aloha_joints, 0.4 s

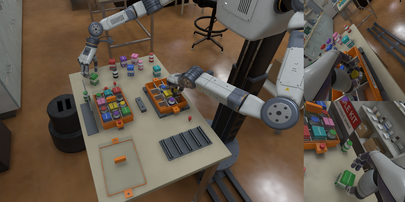R joints 48 34 -46 46 82 -49 -49, 683 -333 76, 2 1 -100, 79 61 2, 47, tips 15 16 124, 24 77 125, 7 78 125, -10 40 66, -21 39 60. L joints 36 32 -79 108 57 -44 -27, 339 -33 62, 4 -10 -99, 4 99 -10, 14, tips 15 -33 124, 24 -61 125, 6 -63 125, -10 -43 56, -22 -42 50. Torso joints 880. Base. Camera 769 579 761, -30 -62 -72, -90 43 0
[0.625, 0.564, -1.381, 1.879, 1.003, -0.773, -0.479, 0.15, 0.015, -0.033, 0.124, 0.024, -0.061, 0.125, 0.006, -0.063, 0.125, -0.010, -0.043, 0.056, -0.022, -0.042, 0.050, 0.838, 0.596, -0.799, 0.799, 1.436, -0.854, -0.849, 0.49, 0.015, 0.016, 0.124, 0.024, 0.077, 0.125, 0.007, 0.078, 0.125, -0.010, 0.040, 0.066, -0.021, 0.039, 0.060, 0.880, 0.000, 0.000, 0.000]

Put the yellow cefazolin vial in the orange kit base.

[0.625, 0.564, -1.380, 1.881, 1.001, -0.774, -0.478, 0.20, 0.015, -0.030, 0.124, 0.024, -0.065, 0.126, 0.006, -0.066, 0.125, -0.010, -0.044, 0.056, -0.022, -0.042, 0.050, 0.837, 0.563, -0.788, 0.729, 1.452, -0.845, -0.906, 0.35, 0.015, 0.024, 0.124, 0.024, 0.071, 0.125, 0.007, 0.071, 0.125, -0.010, 0.040, 0.065, -0.021, 0.039, 0.059, 0.880, 0.000, 0.000, 0.000]
